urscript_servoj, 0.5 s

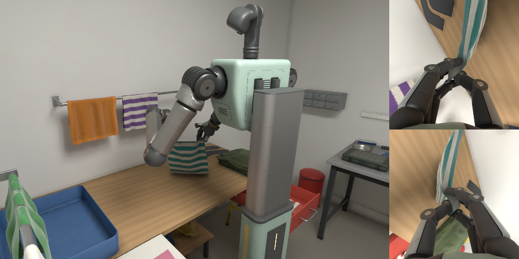R joints 11 15 -44 128 -60 -98 118, 434 -13 1070, 64 8 -77, 76 -23 61, 0, tips 0 0 143, 23 -7 143, 0 13 150, -23 -12 139. L joints 12 27 -11 118 -75 -52 68, 542 147 1068, 55 -33 -76, -61 46 -64, 0, tips 0 -1 142, 23 7 143, 0 -12 150, -23 11 140. Torso joints 935. Base. Camera -687 726 1550, 81 -50 -30, -52 -85 1
servoj([0.1909, 0.2641, -0.7671, 2.2319, -1.0466, -1.7049, 2.0524]) # right
rq_move(255) # right
set_thumb([0.000, 0.000, 0.143]) # right
set_index([0.023, -0.007, 0.143]) # right
set_middle([0.000, 0.013, 0.150]) # right
set_ring([-0.023, -0.012, 0.139]) # right
servoj([0.2078, 0.4766, -0.1945, 2.0606, -1.3046, -0.8993, 1.1897]) # left
rq_move(255) # left
set_thumb([0.000, -0.001, 0.142]) # left
set_index([0.023, 0.007, 0.143]) # left
set_middle([0.000, -0.012, 0.150]) # left
set_ring([-0.023, 0.011, 0.140]) # left
set_torso([0.935])
set_base([0.000, 0.000, 0.0000])

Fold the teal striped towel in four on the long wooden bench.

servoj([0.1144, 0.2033, -0.8238, 2.1299, -1.0168, -1.6987, 2.0628]) # right
set_thumb([0.000, 0.022, 0.127]) # right
set_index([0.023, -0.014, 0.139]) # right
set_middle([0.000, -0.014, 0.138]) # right
servoj([0.2174, 0.7209, -0.4067, 2.0585, -1.2182, -0.8019, 1.3059]) # left
rq_move(254) # left
set_thumb([0.000, -0.022, 0.127]) # left
set_index([0.023, 0.015, 0.138]) # left
set_middle([0.000, 0.013, 0.138]) # left
set_base([0.000, 0.000, 0.0004])
